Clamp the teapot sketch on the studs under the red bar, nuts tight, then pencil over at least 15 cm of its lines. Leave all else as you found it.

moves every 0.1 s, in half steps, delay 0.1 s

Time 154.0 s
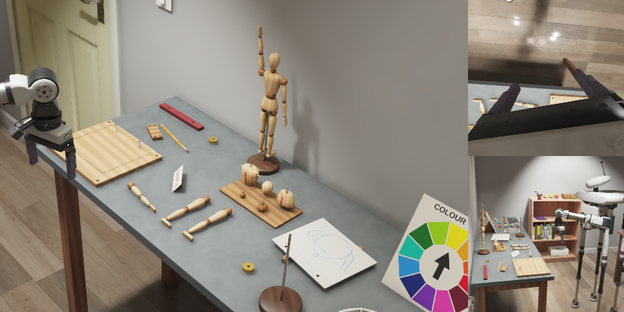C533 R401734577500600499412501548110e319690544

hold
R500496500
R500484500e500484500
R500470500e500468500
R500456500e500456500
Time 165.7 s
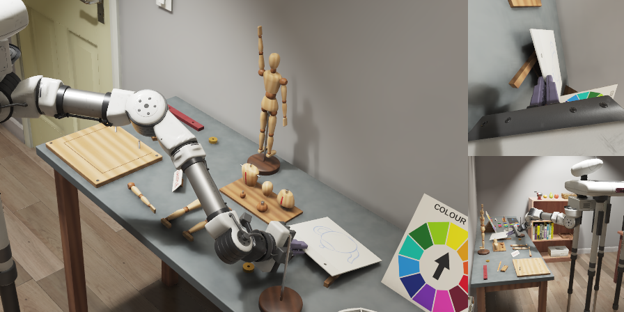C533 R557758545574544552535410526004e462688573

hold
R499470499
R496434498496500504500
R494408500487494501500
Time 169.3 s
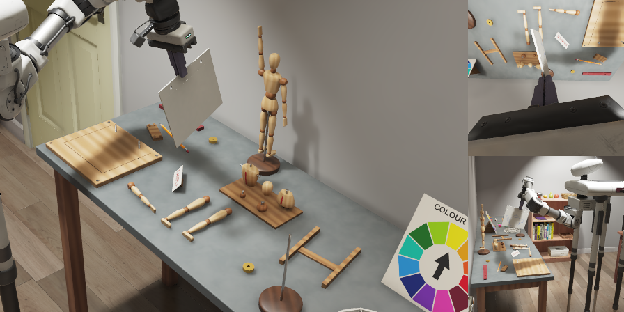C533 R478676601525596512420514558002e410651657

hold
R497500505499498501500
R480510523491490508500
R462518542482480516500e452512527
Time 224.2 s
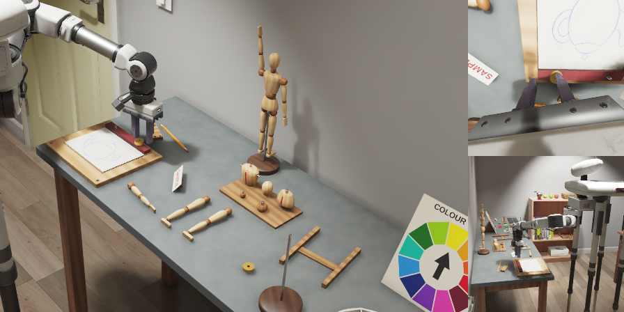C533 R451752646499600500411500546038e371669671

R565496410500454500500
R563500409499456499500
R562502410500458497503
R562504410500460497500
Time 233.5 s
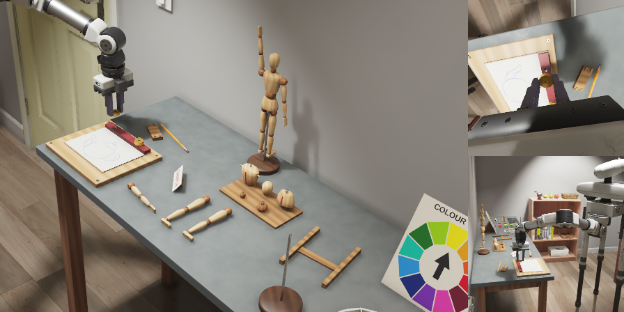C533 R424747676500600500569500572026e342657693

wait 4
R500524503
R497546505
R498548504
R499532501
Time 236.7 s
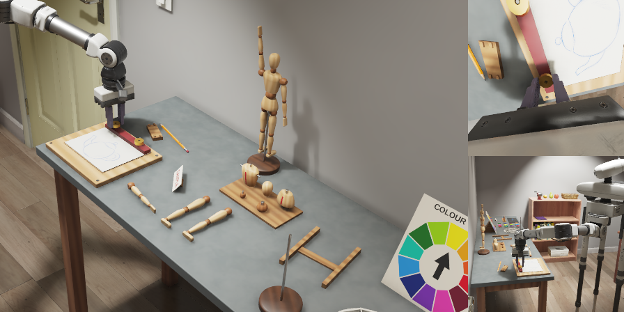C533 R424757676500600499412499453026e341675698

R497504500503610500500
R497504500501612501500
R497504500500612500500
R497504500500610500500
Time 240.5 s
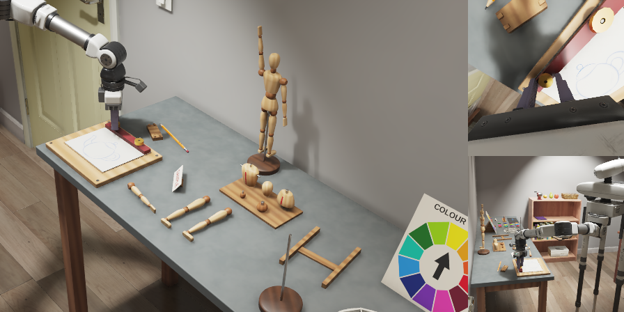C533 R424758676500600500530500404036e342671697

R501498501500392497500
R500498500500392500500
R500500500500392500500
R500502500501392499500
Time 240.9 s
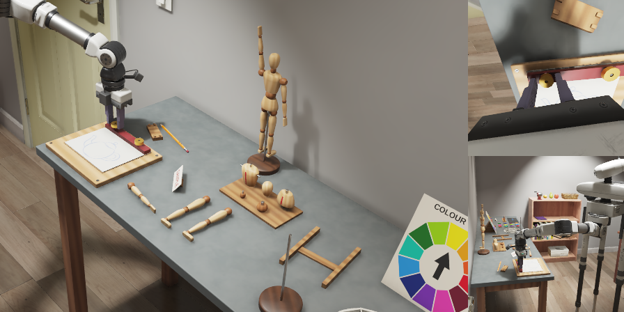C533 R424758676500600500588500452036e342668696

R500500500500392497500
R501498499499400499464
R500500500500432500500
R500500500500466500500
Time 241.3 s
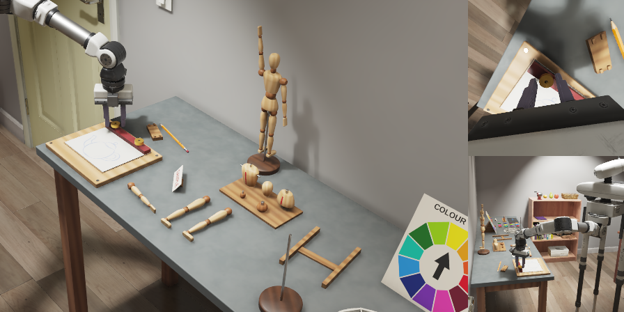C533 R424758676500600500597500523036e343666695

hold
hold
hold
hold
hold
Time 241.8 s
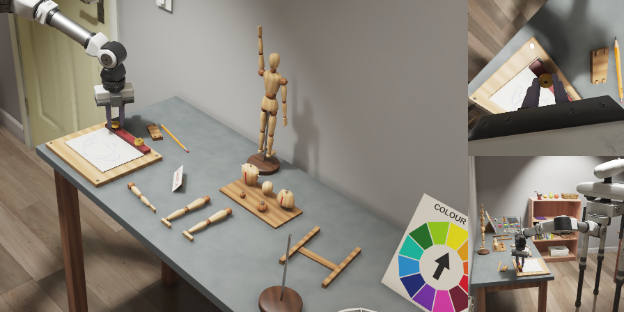C533 R424758676500600500595500531025e343666695

R500500500500544500500
R500500500500586500500
R500500500499606501500
R500500500500608503500
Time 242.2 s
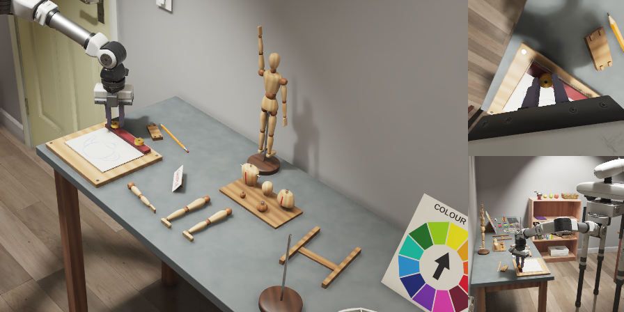C533 R424758676500600500599500483025e342668696

R500500500501608501500
R500500500500608503500
R500500500500608503500
R500500500501608501500
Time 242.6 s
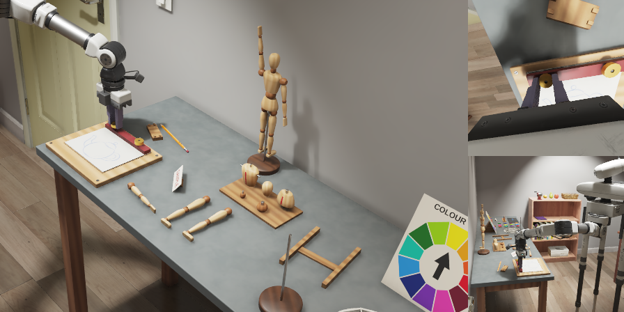C533 R424758676501600499558499419025e341671697

R500500500503608503500
R500500500503608503500
R500500500503608503500
R500500500503608503500
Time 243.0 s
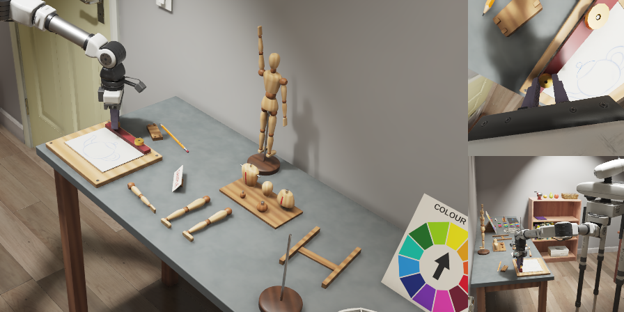C533 R424758676501600499484499401025e341673698

R500500500503608503500
R500500500504608502500
R499500499503608500500
R499500499503608500500
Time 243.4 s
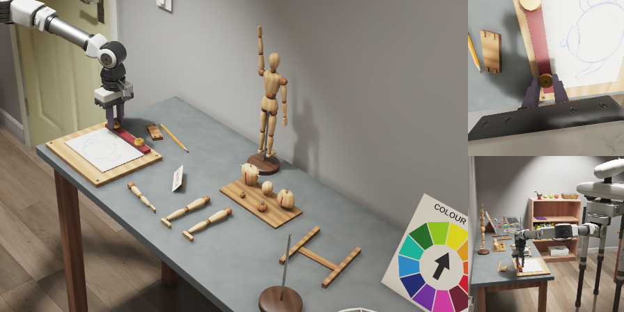C533 R424758676500600499419500441025e340675698

R499500499503608500500
R499500499503608500500
R499500499503608500500
R499500499503608500500
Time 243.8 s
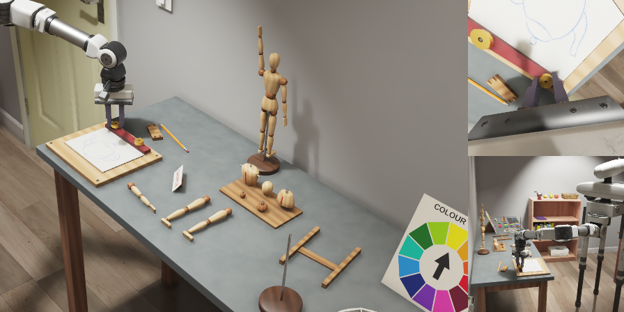C533 R424758676500600499401500514025e340677698

R499500499503608500500
R499500499503608500500
R499500499503608500500
R499500499503608500500
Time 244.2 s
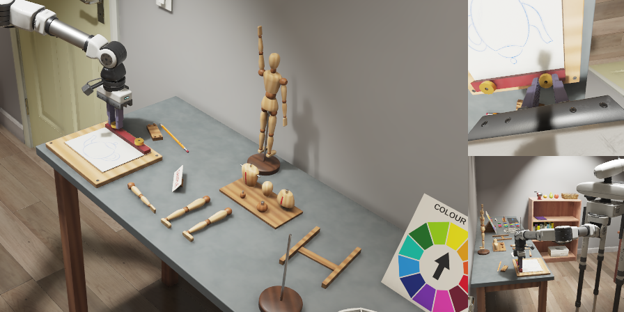C533 R424758676500600499448501585025e340678698

R499500499503608500500
R499500499503602500511
R499500499503570500500
R499500499503534500500
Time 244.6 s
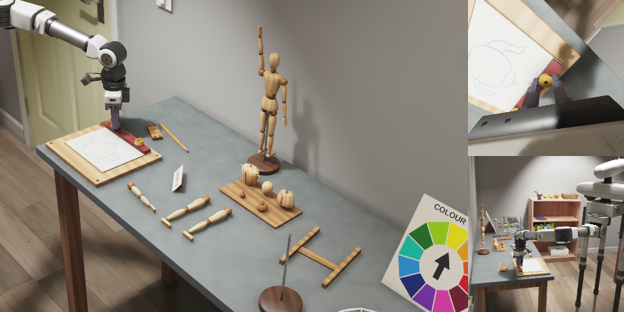C533 R424758676500600499503501600025e340679698

hold
R499500499503502500500
hold
hold
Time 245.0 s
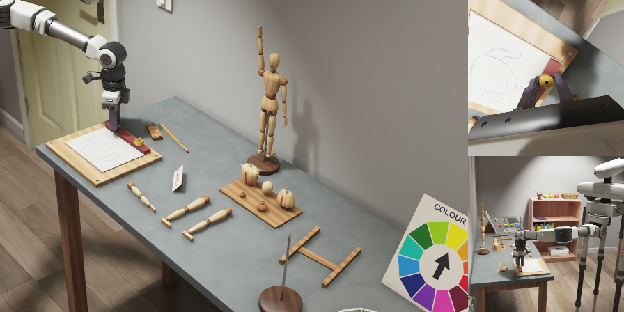C533 R424758676500600500507500600036e340679698

hold
hold
R500500500500458500500
R500500500499414499500
R500500500500392497500
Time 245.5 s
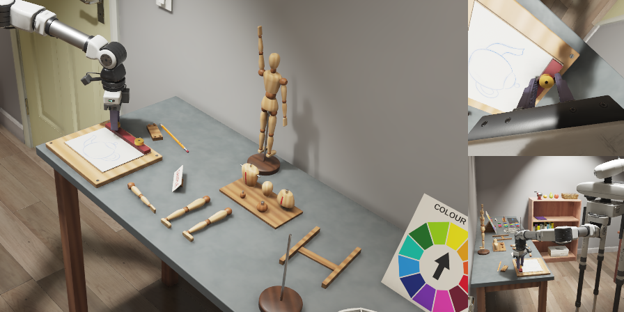C533 R424758676500600500478500598036e340678698

R499500501501390499500
R500500500500392500500
R500500500499392499500
R501500501499392499500
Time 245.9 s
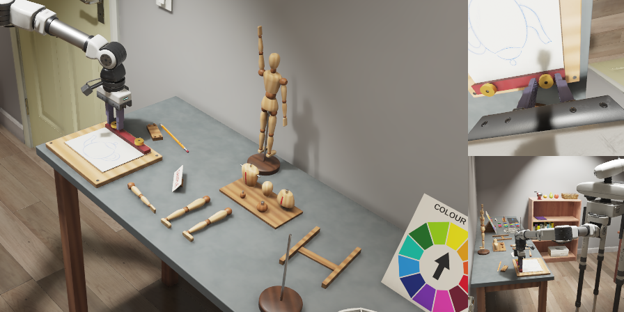C533 R424758676500600500416500554036e340677698

R500500500500390500500
R500500500500392500500
R500500500500392497500
R499500501500390497500
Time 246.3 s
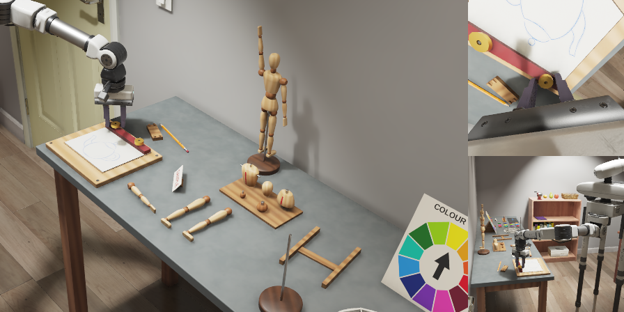C533 R424758676500600500402500478036e340676698

R500500500500390500500
R500500500500392500500
R500500500501392499500
R500500500500392497500
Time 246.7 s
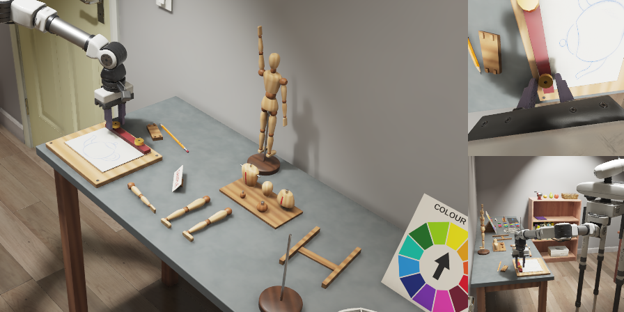C533 R424758676500600500446500416036e341674697

R500500500500392497500
R500500500499392499500
R500500500499392499500
R500500500500390500500
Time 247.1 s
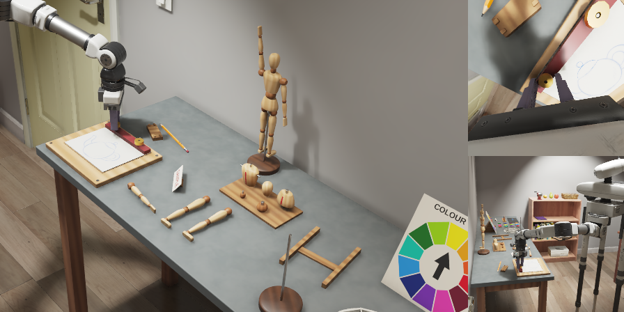C533 R424758676500600500521500402036e341672697

R500500500500390500500
R501500501501392499500
R501500501500392497500
R500500500499392499500
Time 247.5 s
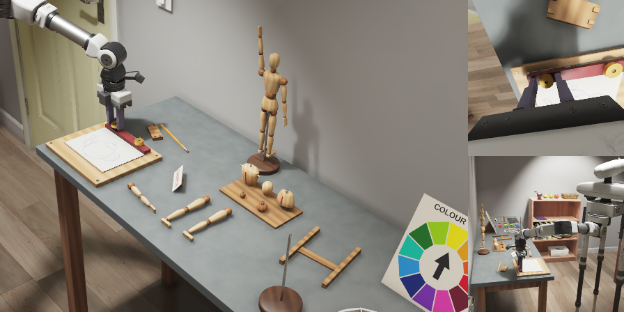C533 R424758677500600500584500446036e342669696

R499500499500392500500
R500498500500392500500
R500498500501392499500
R499500501500390497500
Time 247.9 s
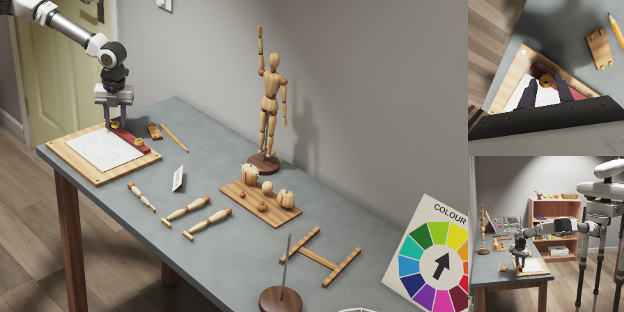C533 R424758677500600500598500521036e343666696

R500500500499398499464
R501500501500430500500
R500500500500466500500
hold
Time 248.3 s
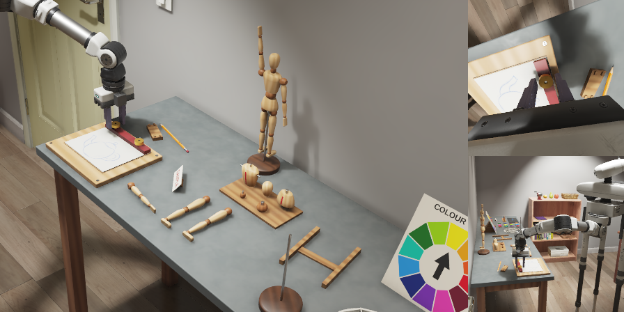C533 R424758677500600500574500568025e344664695

hold
R500500500
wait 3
R500500500500544500500
R500500500501586501500
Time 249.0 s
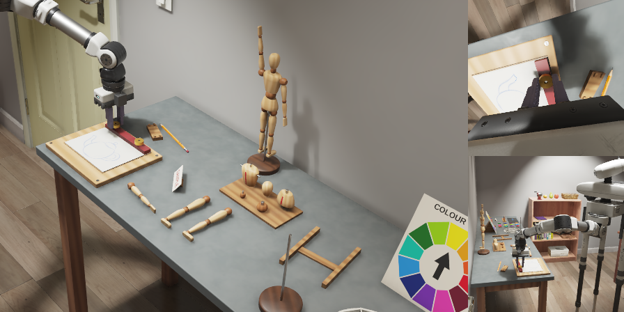C533 R424758677500600500575500566025e343665695

R500500500501606501500
R500500500501608501500
R500500500500608503500
R500500500501608501500
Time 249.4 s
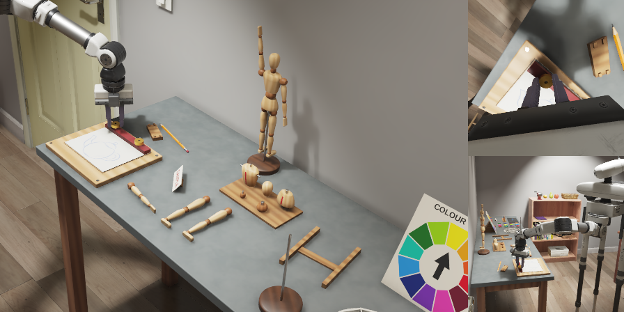C533 R424758677501600500600499496025e342668696

R499500499503610503500
R497500500503610503500
R497500500503608503500
R497500500503608503500
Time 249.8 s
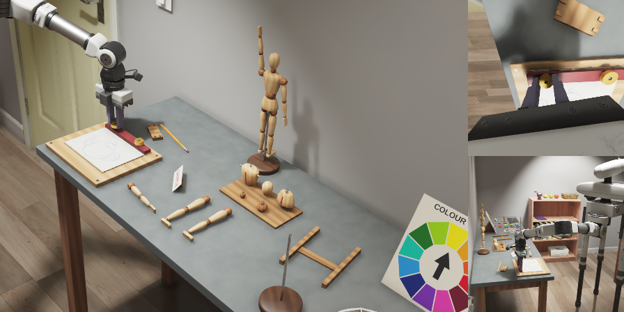C533 R424758677501600499568498426025e341671697

R497500500503608503500
R497500500503608503500
R497500500504608502500
R497500500504608502500
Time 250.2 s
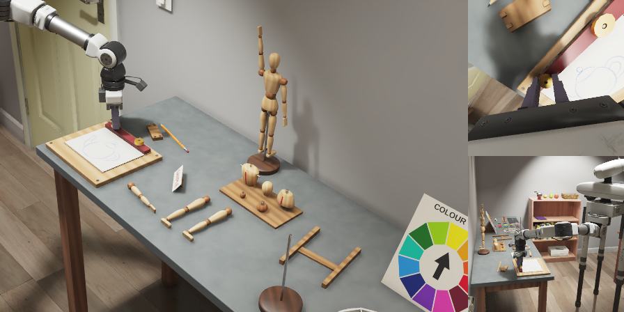C533 R424758676501600498496498400025e340674698

R499500501504608502500
R499500501504610502500
R499500501506610500500
R497502503506608500500
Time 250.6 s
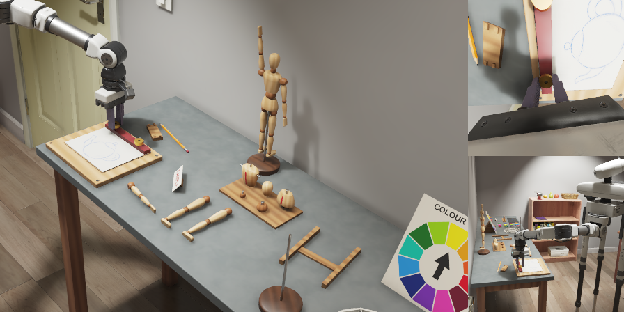C533 R424758676500600498427499432025e340676698

R497502503504608499500
R499500501504608499500
R499502501503608500500
R499502501503608500500
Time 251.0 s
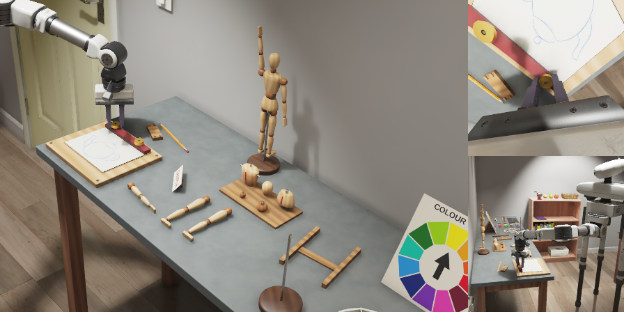C533 R424758676500600499401500513025e340677698

R500502503503608500500
R500502503503608500500
R500502503501610499500
R500502503501610499500
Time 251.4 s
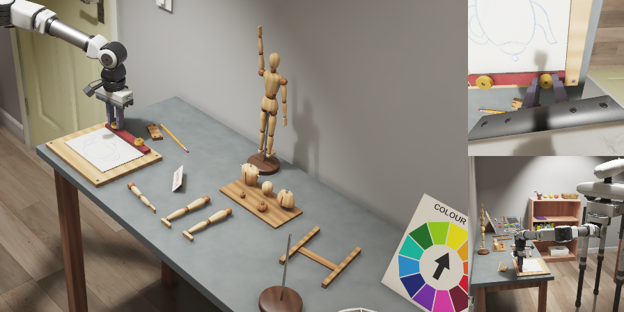C533 R424758676500600499439500579025e340678698

R500502503501608499500
R501502501501602499511
R500502500501570499500
R500502500501532499500
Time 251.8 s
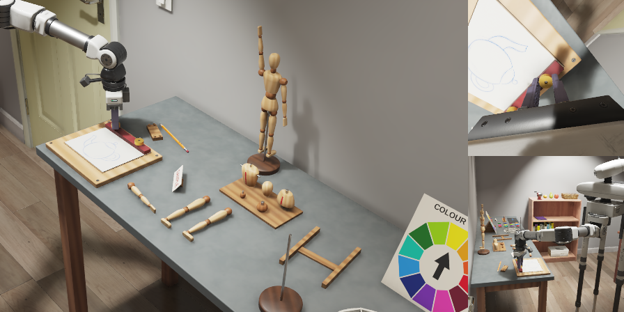C533 R424758676500600499499501600025e340679698

R500502500501510499500
hold
R500498500500500500500
hold
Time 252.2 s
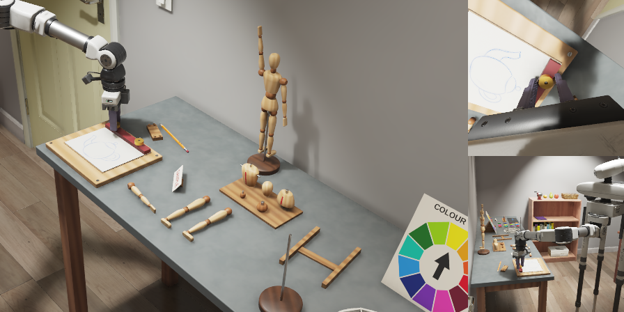C533 R424758677500600500507500600036e340679698

hold
hold
R500500500500456500500
R500500500500412500500
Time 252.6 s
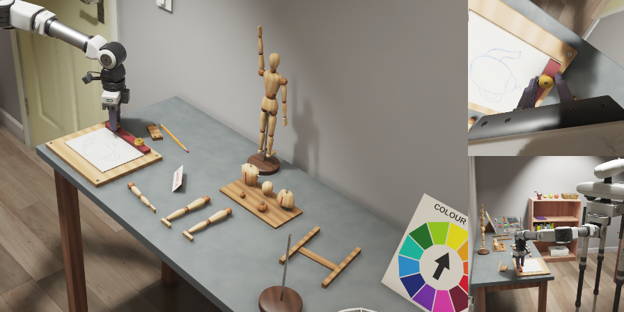C533 R424758677500600500496500600036e340679698

R500500500501394499500
R500500500501392499500
R500500500500392497500
R500500500499392499500
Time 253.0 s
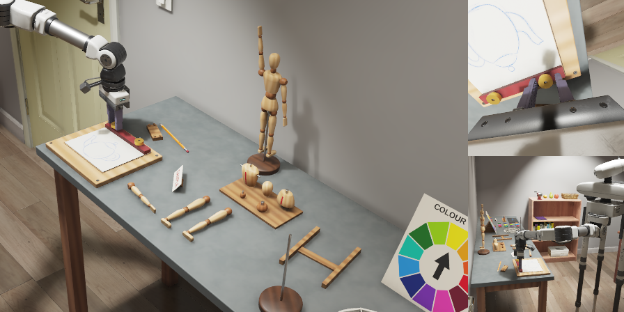C533 R424758677500600500427500568036e340677698

R500500500499392499500
R501500499500392500500
R500500500500392500500
R501500501500392497500
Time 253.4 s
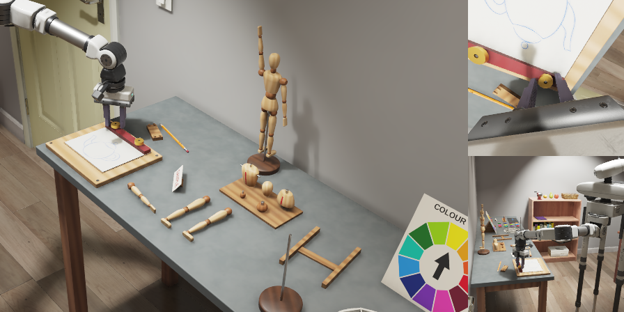C533 R424758676500600500400500497036e341676698

R501500501500390497500
R500500500500390500500
R499500499500392500500
R500500500500392497500
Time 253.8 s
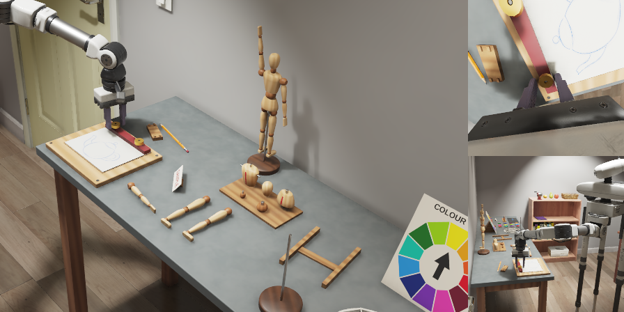C533 R424758676500600500431500427036e341674698

R500500500500392497500
R500500500499392499500
R500500500500392500500
R500500500500392500500
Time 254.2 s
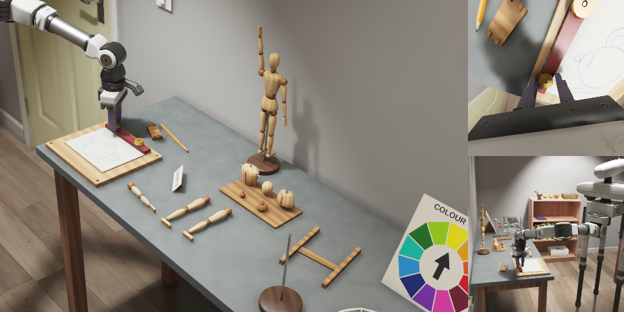C533 R424758676500600500502500400036e341673697

R500500500501392499500
R500500500500392497500
R500500500500392497500
R500500500499392499500
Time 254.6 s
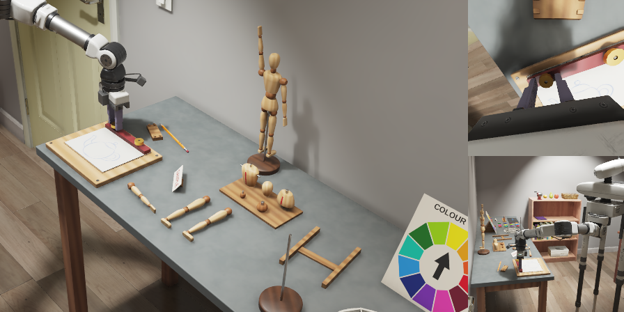C533 R424758677500600500572500431036e342670697

R500500500500392500500
R500500500500392500500
R500500500500392500500
R500498500500392497500
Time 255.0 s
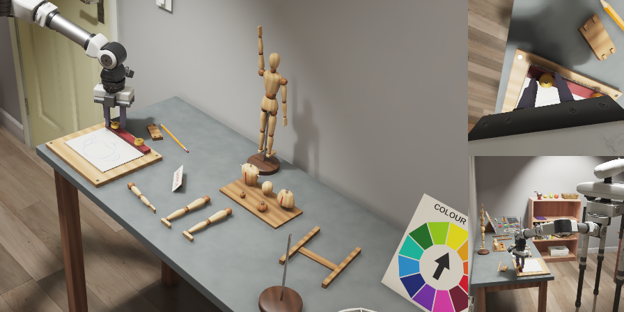C533 R424758676500600500600500501036e343668696

R500498500500392497500
R500500500499398499464
R500500500500430500500
R501500501500466500500
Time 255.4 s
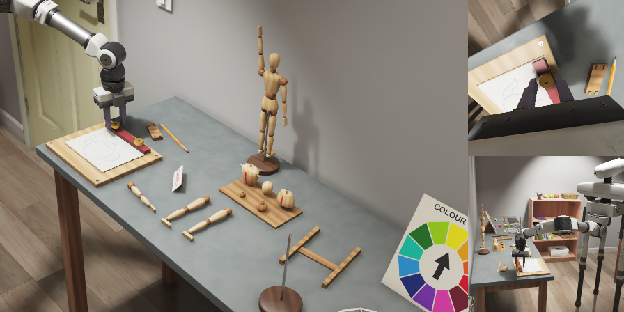C533 R424758677500600500577500564035e343665695

R500500500
R500500500500498500500
hold
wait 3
R500502500500544500500
